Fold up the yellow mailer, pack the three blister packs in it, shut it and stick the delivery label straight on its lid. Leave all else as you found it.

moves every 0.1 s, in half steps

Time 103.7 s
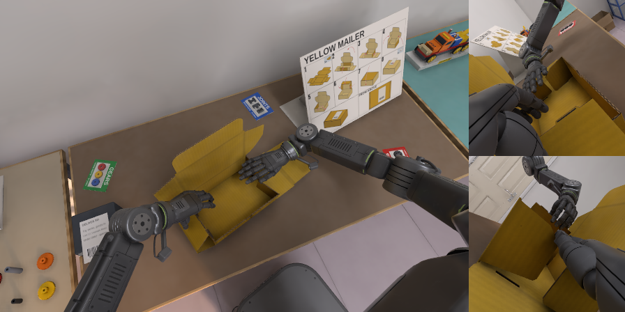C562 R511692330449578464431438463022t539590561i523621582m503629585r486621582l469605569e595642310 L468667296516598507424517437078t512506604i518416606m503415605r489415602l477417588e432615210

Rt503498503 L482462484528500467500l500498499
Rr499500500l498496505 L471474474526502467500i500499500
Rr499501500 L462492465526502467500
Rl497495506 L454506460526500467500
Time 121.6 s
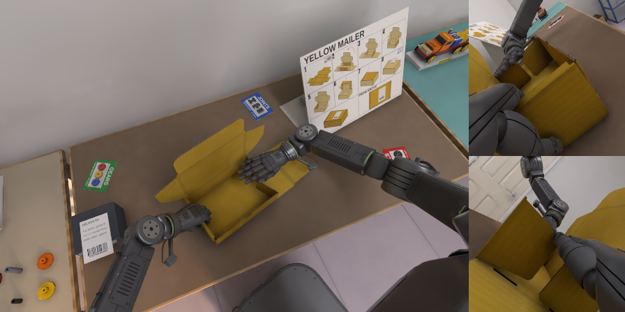C562 R510692331447578466433437461023t537589562i523621582m503629585r485622582l466603571e593642310 L468689296517598505422517440004t513469604i516453604m504452604r490451601l477449592e437623214

Rt509497502l499491509
Rl499490509
Rt508497501r500499501l499491509 L500502504t503473487i501510496m500502499r499500500
Rt508497501r499500500l499490509 L500514504502496496500t502478491i501507498m500501500e504504498
Rr499500500 L500526502t501482493i501505498m500499500r499499500e508510503
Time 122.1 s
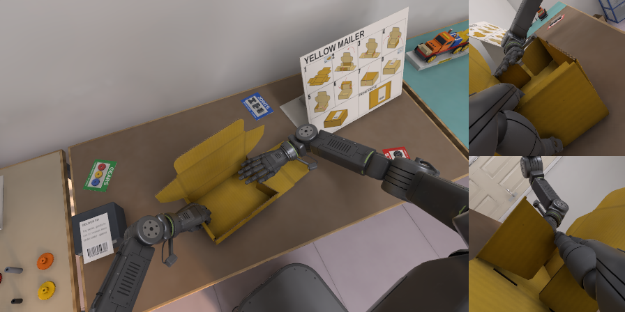C562 R510692331447578466433437461023t538589562i523621582m503629585r486622582l466603571e593642310 L468689296517598505422517440005t514470604i517453604m504452604r489451601l477450592e437623214

Rt507498502 L500540502t500485495i501503499m500499501l500501500
Rt507497502 L500548502t500487495i500504498m500500499r500499501
Rt507497502 L500544500t500487496i500503499
Rl500492508 Lt500488496i500502499m500500499
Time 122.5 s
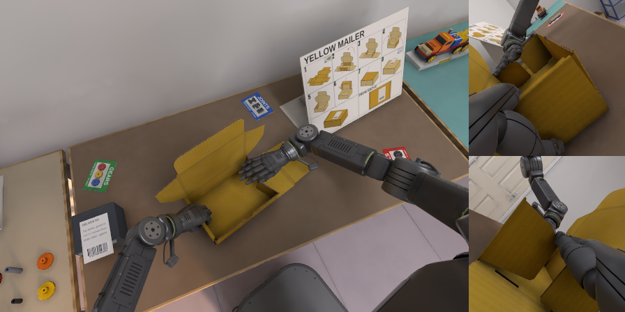C562 R511692330447578466433437461022t537590562i523621582m503629585r485622582l465601573e593641310 L468691296516598508422517440006t514471604i517454604m504452604r489450602l476450592e438624214

Rl501492508 L500540498495496493500
Rt507497503l501492508 Lt499488497r500501500
Rl502492508 Li500501500m500500501
Lt499489497
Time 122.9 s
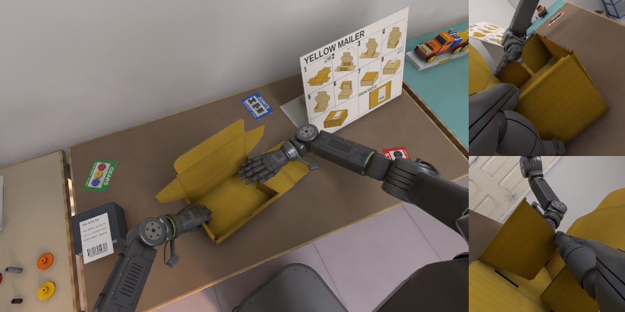C562 R511692330447578466433437461022t538590562i523621582m503629585r485622582l466602572e593642310 L468691296515598508422517440007t514472605i518453604m504451604r489450602l476450592e438624214

hold
Rt508496502l501493507 L500532498t499491497i499500500m500499500
L498512498t499493498i500499500
L498494498t499494498i500498500
Rt508496503r500501499 L498492498t499495499m500499501
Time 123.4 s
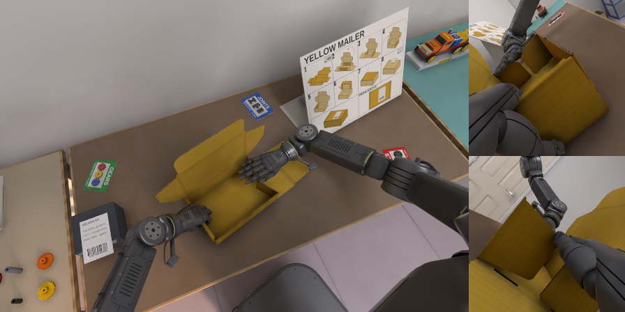C562 R510692331447578466433437462023t538589562i523621582m503629585r485622582l468603571e593642310 L469690296516599507422517440009t514472605i517452604m504450604r489450602l477450592e437623214

Li500499501
Rt507497503 Lt500496499i500499501
Rl498491508 Lm500499500
Rt507497503r500499501 Lt500496499
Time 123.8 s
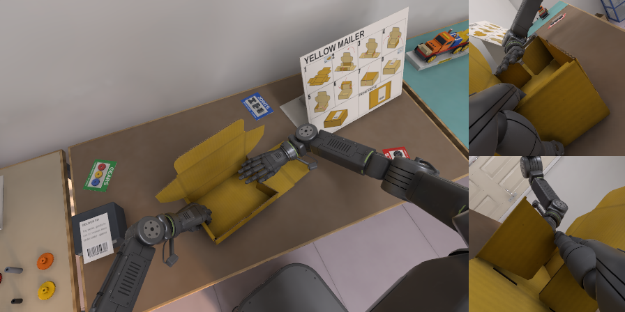C562 R510692331447578466433437461023t538590562i523621582m503629585r485624580l469603572e593642310 L469690296517598505423517439010t513473605i517451605m504449605r489450602l477450592e437623214

Rl497491509 Li500499500l499500500
Rl497492508 Lt500499499i500497500m500498500r500497500l500497500
Rr500499500l496492508 Lt500504499i500494500m500495500r500494500l500495500
Rt508496502r500499501 Lt500506499i500493500m500494500r500492500l500495500
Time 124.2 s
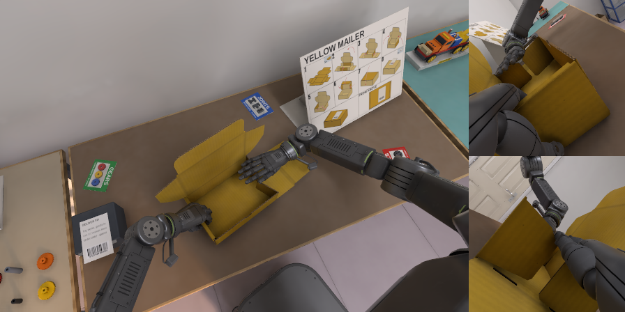C562 R510692331447578466433437461022t538590563i523621582m503629585r485622581l468603571e593642310 L469690296518598505423517439014t513474605i517448605m503447605r489448602l477447592e437623214

L498500500t500506500i500494500l500493500
Rt510495502 Lt500504500
Rt512494503 Ll500495500
Rl497491509 Ll500497500
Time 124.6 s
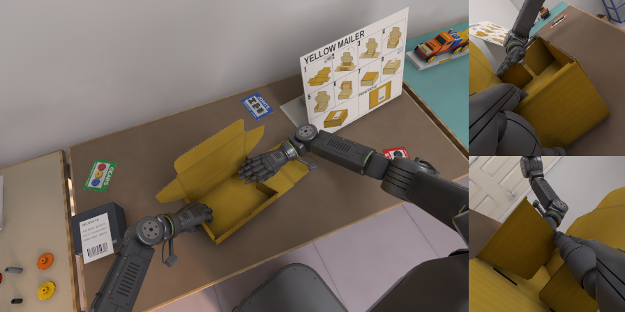C562 R510692331447578466433437461023t538589562i523621582m503629585r485622582l467603571e593642310 L468689296518598506423518439024t512479604i517442605m503443605r489442602l477440592e437623213

Rt513494503
Rt511495502
Rt512494502
Rt511495502 Ll500501499
Rt510496502
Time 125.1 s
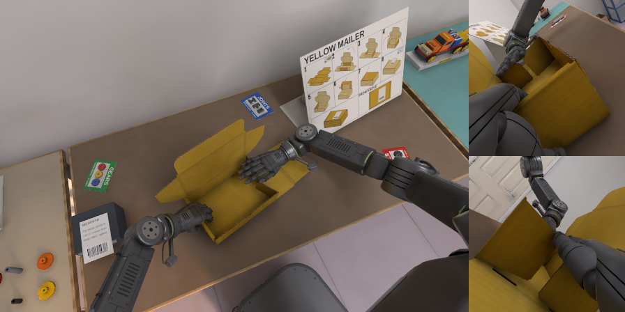C562 R510692331447578466433437461024t539588562i523621582m503629585r485622582l467604571e593642310 L468689296518598506423518439024t512479604i517442605m503443605r489442602l477438591e437623213

Rt512495502
Ll499501500
Rt510496502 Ll499502500
Ll499502501
hold
Rt507497503
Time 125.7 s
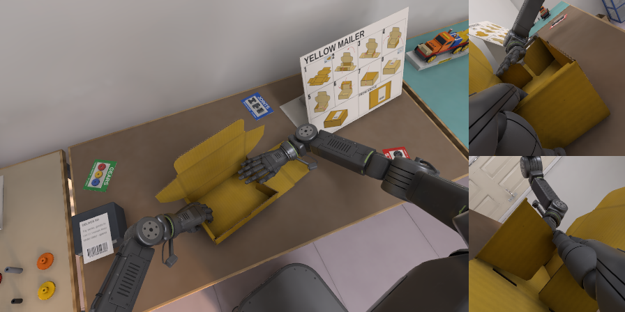C562 R510692331447578466433437461023t540589562i523621582m503629585r485622582l466604571e593642310 L468689296518598506423518439024t512479604i517442605m503443605r489442602l476440592e437623213

hold
Rt505497502 Ll501501500
Rt504497502
Rt504498502
Rt505498502
L500490502500498500500t500504500i500495500m500495500r500495500l500495500
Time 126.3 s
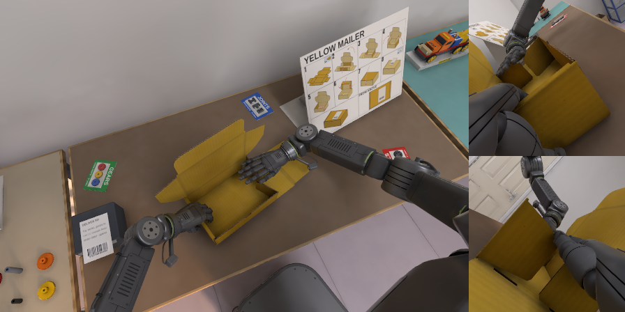C562 R510692331447578466433437461023t539589562i523621582m503629585r485622582l466604571e593642310 L468689296518598506423518439024t512479604i517442605m503443605r489442602l477441592e437623213

Rt503498502 L500452502498494504500t500510500i500490500m500490500r500490500l500491500
L500410502497490510500t500515500i500485500m500485500r501488501l500481499e465444486
L500384504495490511500m500488500r500488500l501489500e459428487
Rt502498502l498490510 L509388513492488513500l501496500
